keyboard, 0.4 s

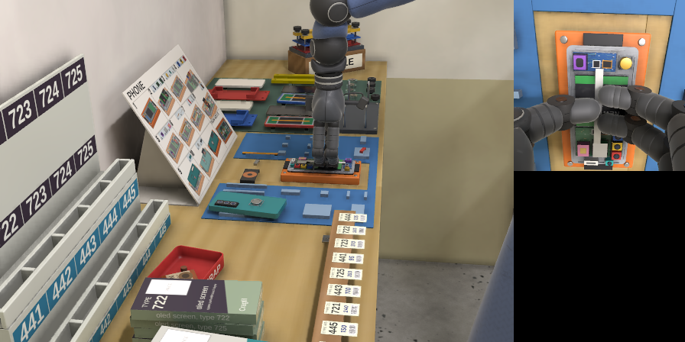R 138 628 1421, 0 100 -1, -21 -1 -98, 0, tips 0 -11 158, 15 8 160, -15 9 160. Camera 657, -1 41 91, 100 4 0

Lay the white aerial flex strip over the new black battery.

> z5 thumb 0 -3 0 index 0 3 0 middle 0 2 0
